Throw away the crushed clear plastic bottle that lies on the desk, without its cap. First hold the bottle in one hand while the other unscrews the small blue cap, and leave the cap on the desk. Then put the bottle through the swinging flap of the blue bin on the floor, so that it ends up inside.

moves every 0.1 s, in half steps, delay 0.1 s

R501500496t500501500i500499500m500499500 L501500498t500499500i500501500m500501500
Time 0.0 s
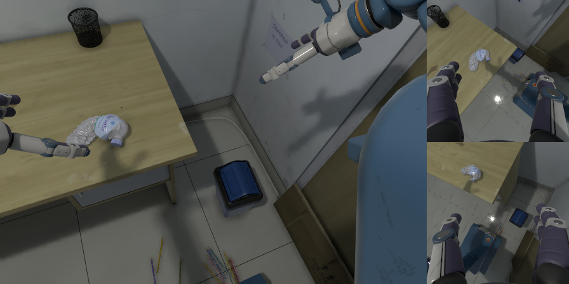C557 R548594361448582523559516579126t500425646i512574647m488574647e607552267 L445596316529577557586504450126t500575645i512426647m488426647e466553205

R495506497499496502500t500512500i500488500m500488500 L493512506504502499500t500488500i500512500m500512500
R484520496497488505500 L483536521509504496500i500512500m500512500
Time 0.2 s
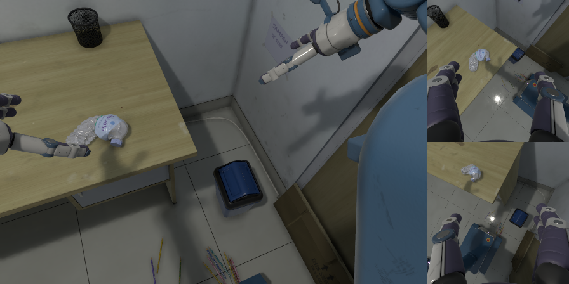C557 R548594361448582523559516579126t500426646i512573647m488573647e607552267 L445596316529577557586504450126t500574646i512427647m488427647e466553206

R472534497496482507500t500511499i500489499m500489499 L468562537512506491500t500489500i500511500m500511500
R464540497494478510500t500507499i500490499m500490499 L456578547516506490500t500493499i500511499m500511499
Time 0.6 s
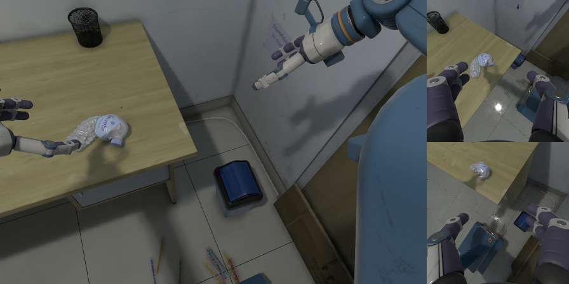C557 R542601361441580512547522586100t500440645i512557646m488557646e605554272 L439609325536569562584504446100t500560646i512443647m488443647e458557211

R457554493494470518500t500506500i500489500m500489500 L444604546517496495500t500499501i500504500m500504500
R457554495495472522500t500507500i500495500m500495500 L442606548516492498500t500488502i500516501m500516501
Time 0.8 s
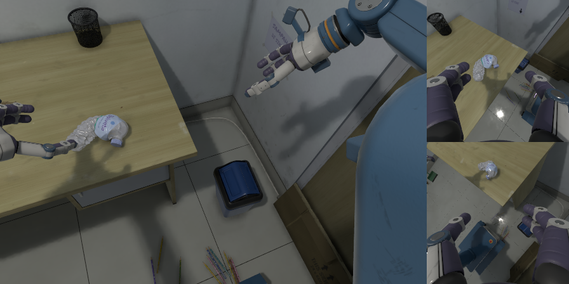C557 R537606360436576504536526590089t500444646i512550647m488550647e604556276 L433620330538564567585505447096t500557646i512444647m488444647e451562216

R460550496497474521500t500508500i500496500m500496500 L444604546513488501500t500498500i500502500m500502500
R464546497500476523500t500509500 L447602543511486501500t500495499i500504500m500504500
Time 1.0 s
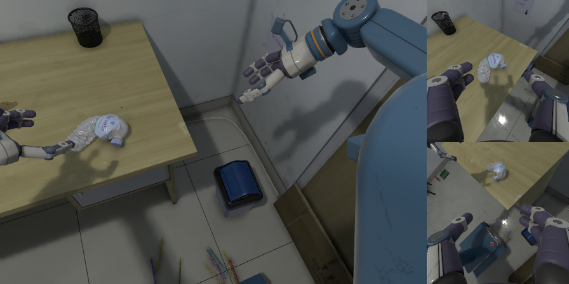C557 R532612360430571496525529592082t500448646i512546647m488546647e602558281 L427631336536561571586507450084t500553647i512452647m488452647e446568221

R466542497500480523500t500502500i500494500m500494500 L455598541507488502500t500503498i500494499m500494499
R468538498500484523500t500515500i500484499m500484499 L465592540505490503500
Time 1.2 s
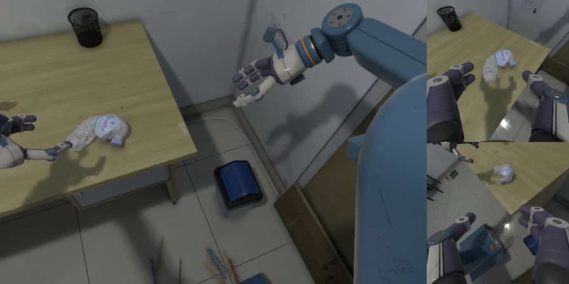C557 R528617360425566490515531594075t500453646i512545647m488545647e600561285 L421641341533558574588509454084t500552646i512451647m488451647e442573227

R473534499501486520500t500499500i500499500m500499500 L483582538503492503500
R479532499503488520500t500514498i500492499m500492499 L499574535503494503500i500498500m500498500
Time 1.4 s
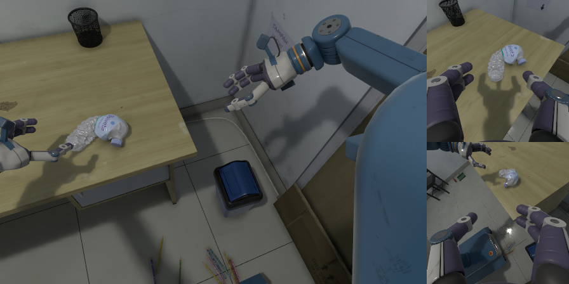C557 R524621360421560486507532595061t500458646i512537646m488537646e598563289 L418651345530558576589510456089t500554645i512448647m488448647e441579234

R484528500503492520500t500496499i500508500m500508500 L508560531
R485526500503494518500t500497500 L513552527
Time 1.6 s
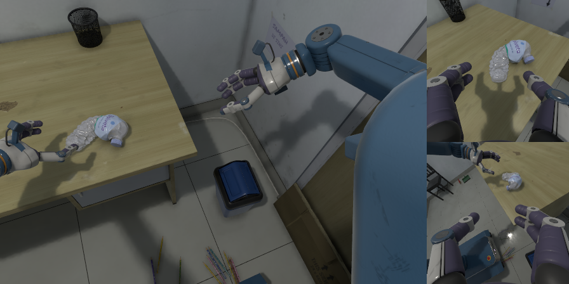C557 R522624360418554483501531595058t500461645i512536646m488536646e597566292 L418659349529558576590511458090t500554645i512447646m488447646e441584239

R489518499501496512500 L511534520
R495506497502498506500
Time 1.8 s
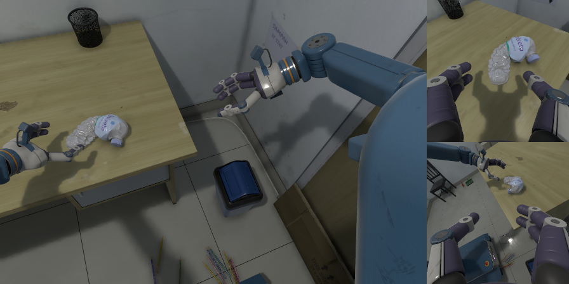C557 R520627361415550482497530595068t500457645i512542646m488542646e597568295 L419664353529558577590511458090t500554645i512446647m488446647e442588244

hold
R503496495
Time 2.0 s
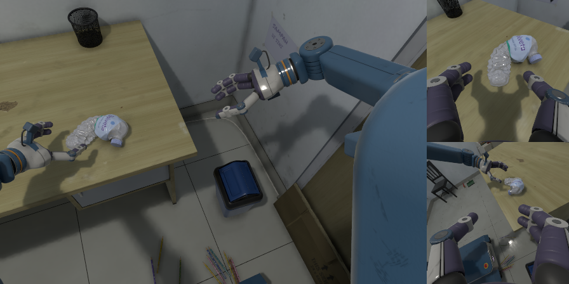C557 R520627361414548481496530595070t500456646i512543646m488543646e596569296 L419665354529558577590511458091t500554645i512446647m488446647e442589246

L502498493
hold
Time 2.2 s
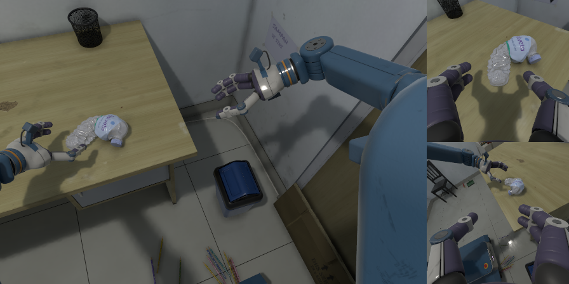C557 R520627360414548481496530595071t500456646i512543646m488543646e596569296 L419665353528557577590511458091t500554645i512446647m488446647e442589246

L501498496
R503496495
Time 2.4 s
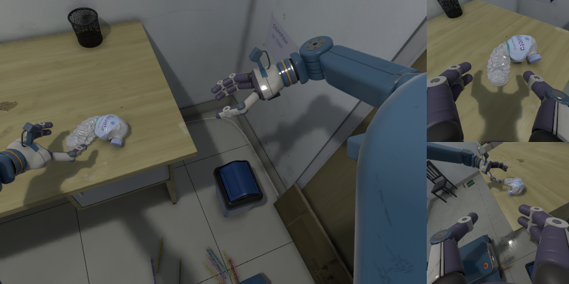C557 R520627361414548481496530595071t500456646i512543646m488543646e596569296 L420665353528558577590511458091t500554645i512446647m488446647e442589246

R502496493
hold
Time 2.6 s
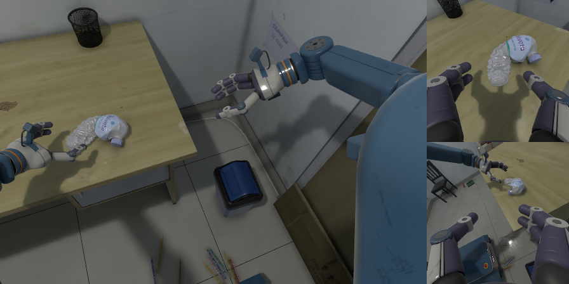C557 R520627360414548481496530595071t500456646i512543646m488543646e596569296 L420665353528558577590511458091t500554645i512446647m488446647e442589246

hold
L501502498t500498500i500501500m500501500
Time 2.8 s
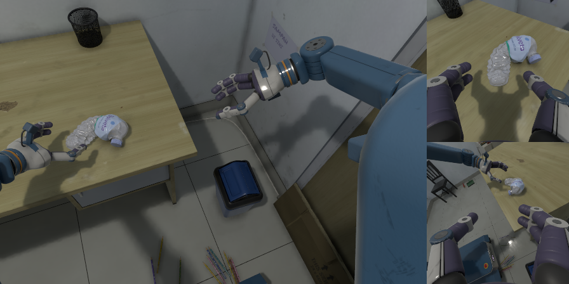C557 R520627360414548481496530595071t500456646i512543646m488543646e596568295 L420665353528558577590511458091t500554645i512446647m488446647e442589246

L505520511500498500500t500488500i500512500m500512500
L511540524
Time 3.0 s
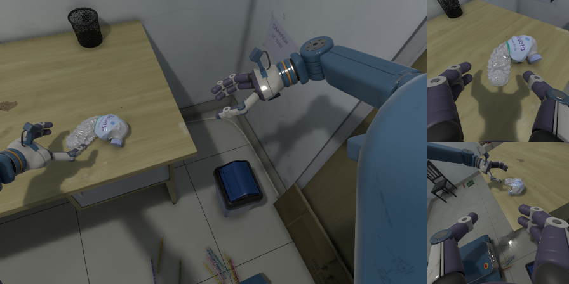C557 R520627360414548481496530595071t500456646i512543646m488543646e596568295 L420665354528557577590511458089t500553645i512447647m488447647e442589246

L514550529t500497500i500502500m500502500
L515548527t500486499i500510500m500510500
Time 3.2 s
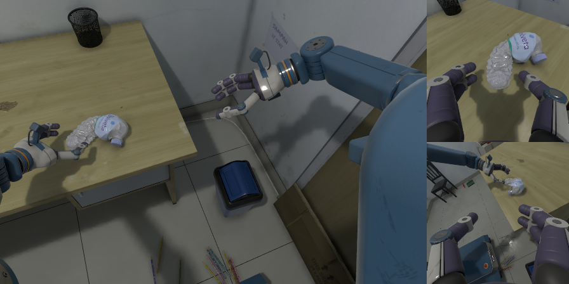C557 R520627360414548481496530595071t500456646i512543646m488543646e596568295 L421670357528558577590511458071t500544645i512456647m488456647e443592249

L512540524t500498500i500503500m500503500
L511530518t500493500i500512499m500512499
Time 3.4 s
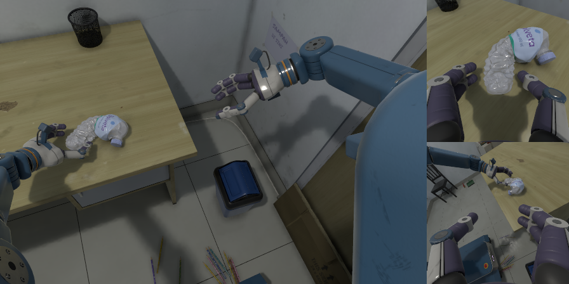C557 R520627360414548481496530595071t500456646i512543646m488543646e596568295 L422676360528558577590511458065t500540645i512458647m488458647e444597253

L508514506t500504501i500499500m500499500
Lt500503500i500498500m500498500
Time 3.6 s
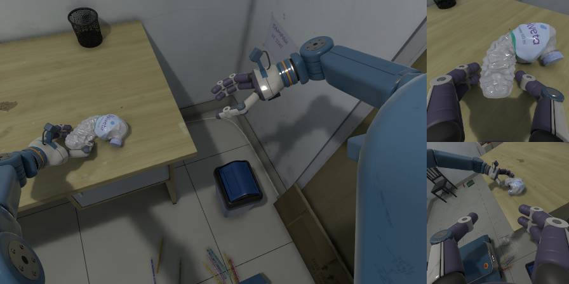C557 R520627360414548481496530595071t500456646i512543646m488543646e596568295 L423678363528558577590511458059t500539645i512463646m488462646e445601256

L502498493
hold
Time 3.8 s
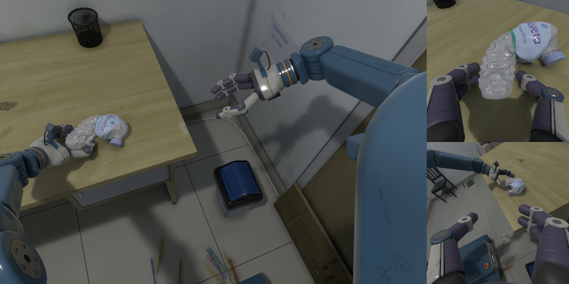C557 R520627360414548481496530595071t500456646i512543646m488543646e596568295 L423679363528558577590511459064t500541646i512460647m488460647e445601256

hold
hold
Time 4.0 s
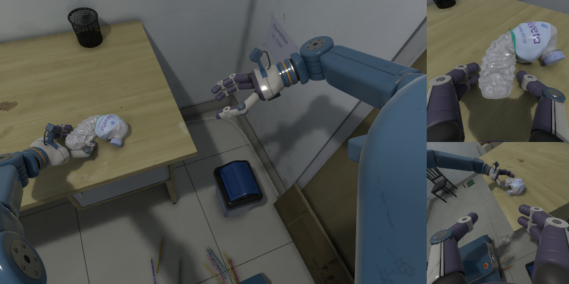C557 R520627360414548481496530595071t500456646i512543646m488543646e596568295 L423679363528558577590511459066t500542645i512459646m488459646e445601256

L500496494
hold
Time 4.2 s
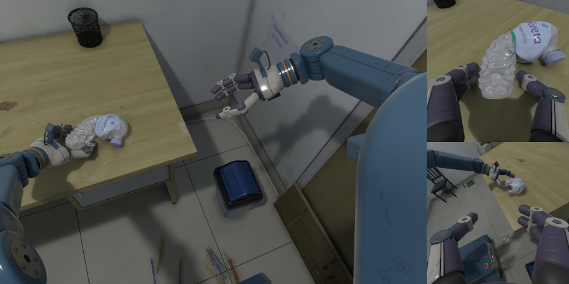C557 R520627360414548481496530595071t500456646i512543646m488543646e596568295 L423679363528558577590511459066t500542645i512459646m488459646e445601256

L502496493
hold
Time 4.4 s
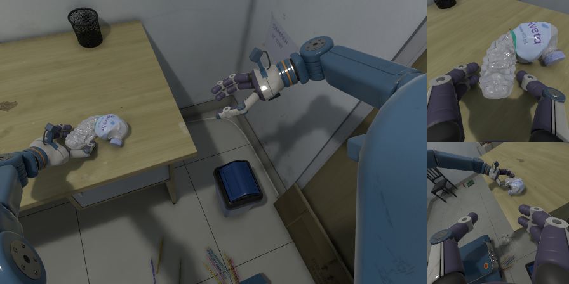C557 R520627360414548481496530595071t500456646i512543646m488543646e596568295 L423679363528558577590511459066t500542645i512459646m488459646e445601256

hold
Lt500495500i500505500m500505500
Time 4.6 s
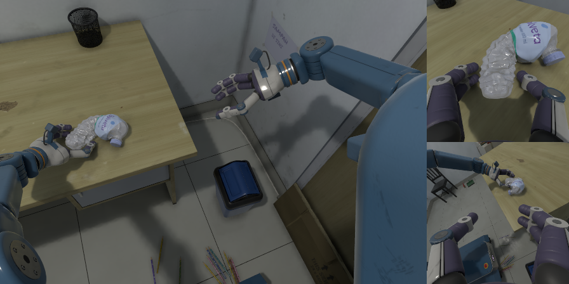C557 R520627360414548481496530595071t500456646i512543646m488543646e596568295 L423679363528558577590511459066t500542645i512459646m488459646e445601256

hold
Lt500495500i500505500m500505500
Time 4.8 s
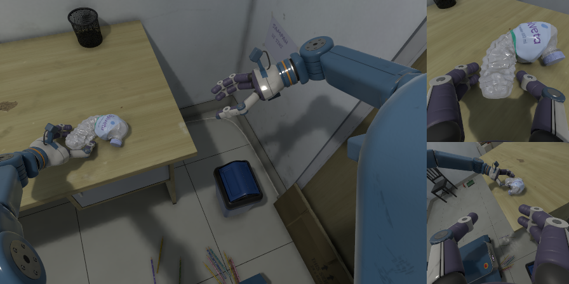C557 R520627360414548481496530595071t500456646i512543646m488543646e596568295 L423679363528558577590511459062t500540645i512461647m488461647e445601256

Lt500495500i500505500m500505500
Lt500501500i500505500m500501500
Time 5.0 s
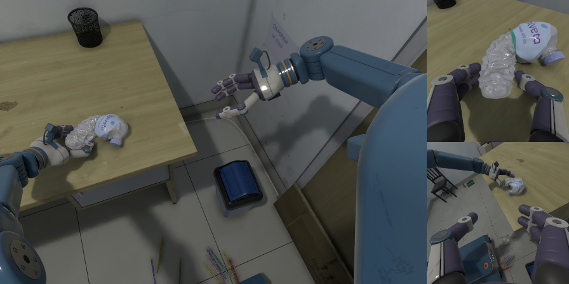C557 R520627360414548481496530595071t500456646i512543646m488543646e596568295 L423679363528558577590511459058t500538645i512464647m488463647e445601256

Lt500501500i500505500m500499500
Li500505500
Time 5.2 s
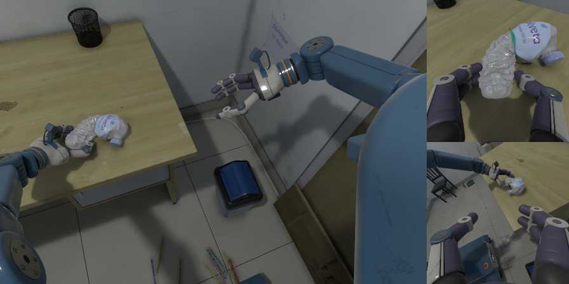C557 R520627360414548481496530595071t500456646i512543646m488543646e596568295 L423679363528558577590511459056t500538645i512467647m488463647e445601256

Li500505500
Li500505500
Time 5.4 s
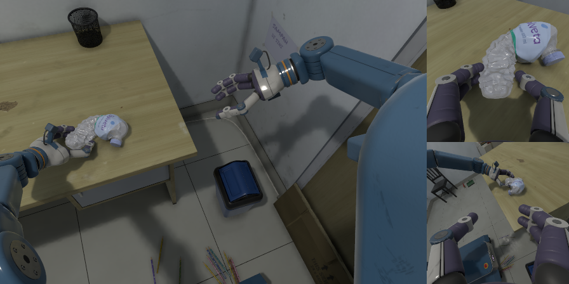C557 R520627360414548481496530595071t500456646i512543646m488543646e596568295 L423679363528558577590511459056t500539645i512469647m488462647e445601256

Li500505500
Li500505500
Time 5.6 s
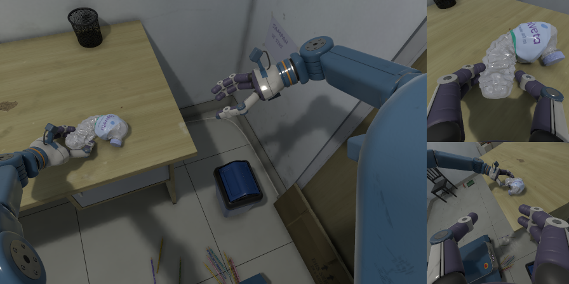C557 R520627360414548481496530595071t500456646i512543646m488543646e596568295 L423679363528558577590511459055t500539645i512471647m488462647e445601256

Li500505500
L502498493i500506500
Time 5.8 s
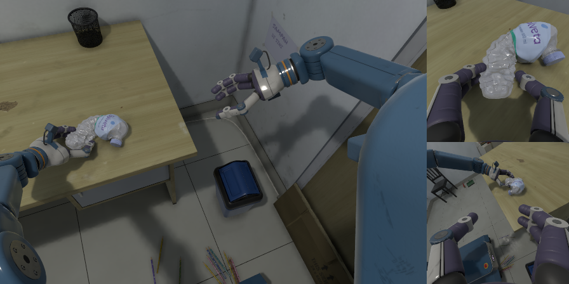C557 R520627360414548481496530595071t500456646i512543646m488543646e596568295 L423678363528558577590511459055t500539645i512473647m488462647e445601256

Li500506500
Li500506499
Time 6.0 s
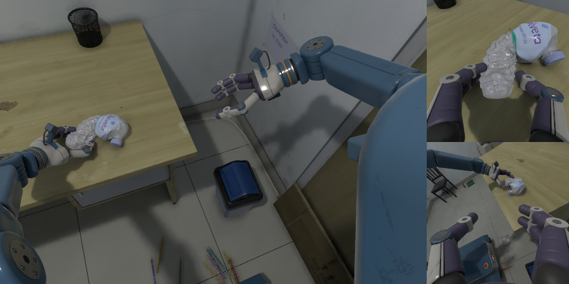C557 R520627360414548481496530595071t500456646i512543646m488543646e596568295 L423678363528558577590511459054t500540645i512474647m488462647e445601256

Li500507499
Li500507499
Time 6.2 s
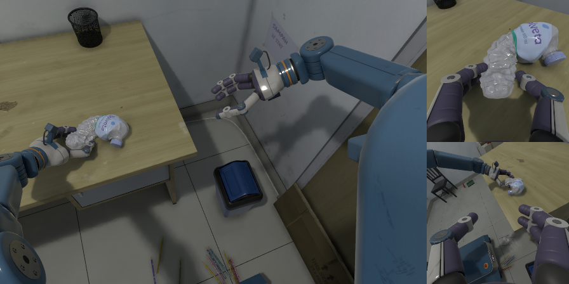C557 R520627360414548481496530595071t500456646i512543646m488543646e596568295 L423678363528558577590511459054t500540645i512475647m488462647e445601256

Li500507499
Lt500499500i500507499
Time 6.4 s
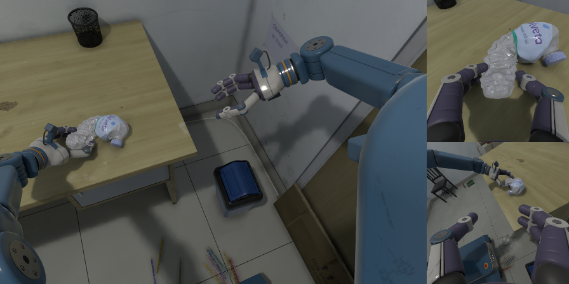C557 R520627360414548481496530595071t500456646i512543646m488543646e596568295 L423678363528558577590511459054t500540645i512476648m488462647e445601256

Li500508499
Lt500496500i500505499m500503500
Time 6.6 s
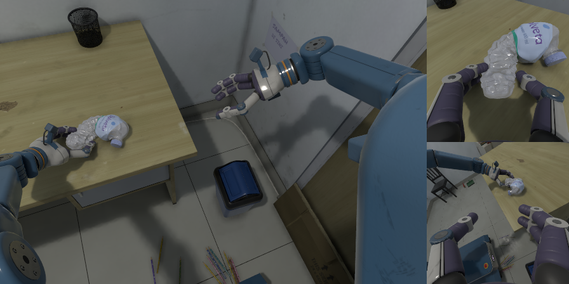C557 R520627360414548481496530595071t500456646i512543646m488543646e596568295 L423678363528558577590511459055t500541645i512476648m488462647e445601256

Lt500491499i500508497m500506499
Lt500487498i500511496m500509499
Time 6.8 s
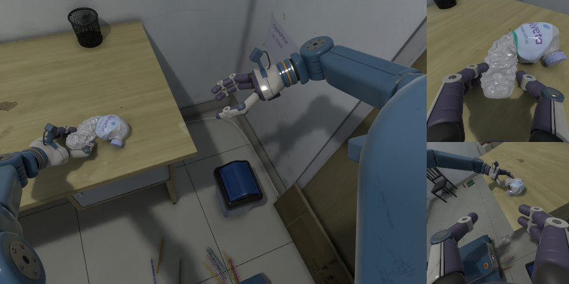C557 R520627360414548481496530595071t500456646i512543646m488543646e596568295 L423678363528558577590511459054t500540646i512476648m488463647e445601256

hold
Lt500488498i500513496m500507499
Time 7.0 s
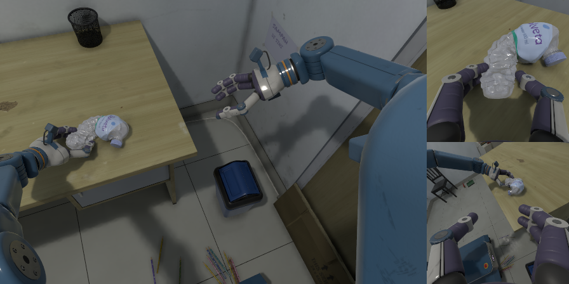C557 R520627360414548481496530595071t500456646i512543646m488543646e596568295 L423678363528558577590511459051t500539645i512476647m488466646e445601256

hold
hold
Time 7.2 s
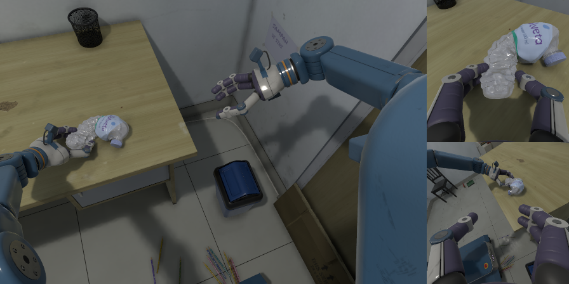C557 R520627360414548481496530595071t500456646i512543646m488543646e596568295 L423678363528558577590511459050t500539645i512477647m488466646e445601256

R497500497 L501478496
R491504496 L503454495
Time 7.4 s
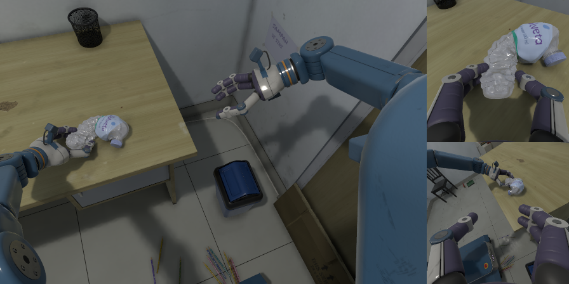C557 R520627360414548481496530595071t500456646i512543646m488543646e596568295 L423678363528558577590511459050t500539645i512477647m488466646e445601256

R487506497 L509430496503504503500
R486506495500500500500 L521420494506512509500
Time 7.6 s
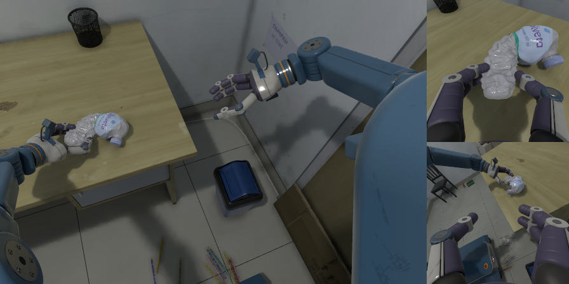C557 R518628360415549481496530595071t500456646i512543646m488543646e595569296 L423673363528558577590511459043t500535645i512482646m488467646e446598255

R486506495 L542416493511528520500t500490499i500506500m500510499
R486508493 L564426491516544531500
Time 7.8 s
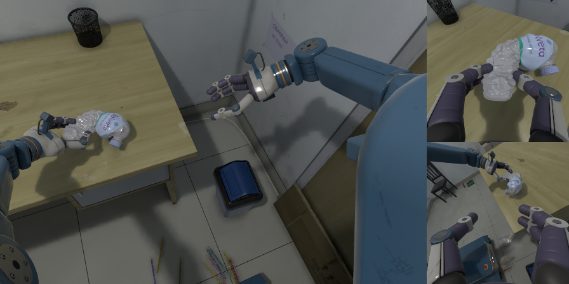C557 R517629360415549481496530595071t500456646i512543646m488543646e594569296 L425664363530557577587516454041t500534645i512484645m488467646e447594253

R486508493 L578442490523554539500
R484508494 L586456488528558542500t500489498i500507498m500511498
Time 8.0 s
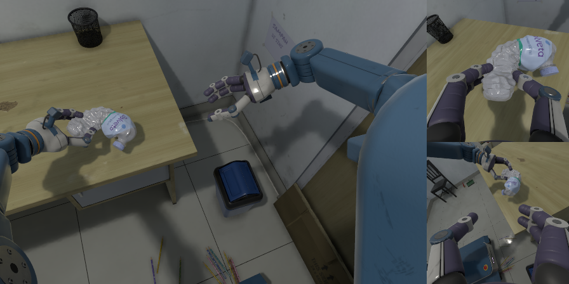C557 R515630360415549481496530595071t500456646i512543646m488543646e592569296 L433657362536556575575530441041t500534645i512484647m488468646e449589252

R484506494 L588466487532560541500
R486506493 L588468487534562541500
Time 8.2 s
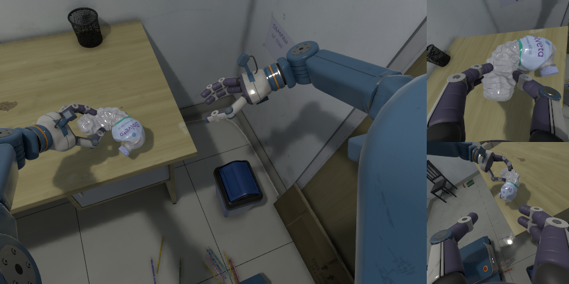C557 R513631360415549481496530595071t500456646i512543646m488543646e591570296 L442653361543555572556547431041t500534645i512484647m488468646e452585251

R488506493 L588468487535560540500
R488508493 L590466487537558540500
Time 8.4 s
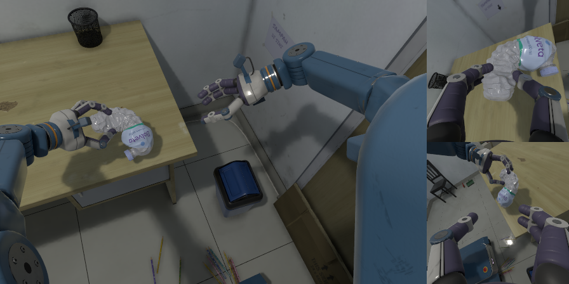C557 R511631359415549481496530595071t500456646i512543646m488543646e589570296 L451650360550553568532562428040t500534645i512484646m488468646e455582252

R488508493 L587466485541558537500
R488506493 L583468484542556534500
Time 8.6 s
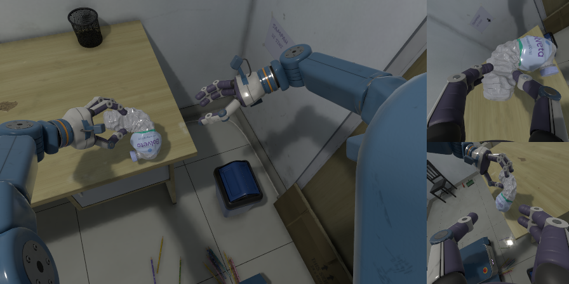C557 R510632359415549481496530595071t500456646i512543646m488543646e588570296 L460647359556552565508574433040t500534645i512484646m488468646e459580252

R488506493 L576472484539552531500
R488506493 L571474485536546528500
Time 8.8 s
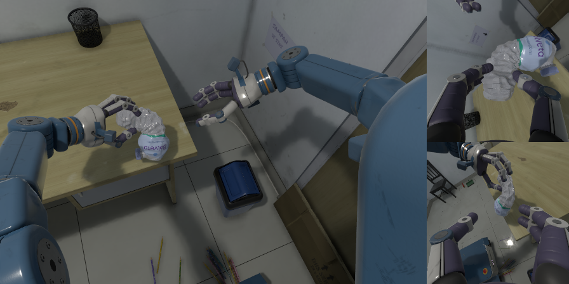C557 R508633359415549481496530595071t500456646i512543646m488543646e587570296 L468644358562550560487583445040t500534645i512484646m488468646e463578252

R490504494 L565476487535540524500
R492504494 L557482487532536520500
